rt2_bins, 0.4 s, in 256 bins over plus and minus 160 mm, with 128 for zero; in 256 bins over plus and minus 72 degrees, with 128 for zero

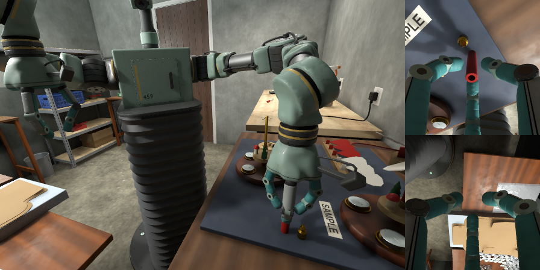R 351 -269 242, 0 0 -100, 41 -91 0, 31, tips 0 -23 146, 20 12 147, -20 12 146. L 608 170 74, 0 0 -100, 68 -73 0, 28, tips 0 22 147, 19 -11 146, -19 -11 147. Base. Camera 832 -74 352, -89 29 -35, 33 94 -6

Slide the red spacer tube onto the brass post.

0 128 128 128 128 128 128 200 128 128 128 128 128 128 128 128 128 128 128 128 128 128 128 223 128 124 128 125 130 128 132 130 128 128 128 128
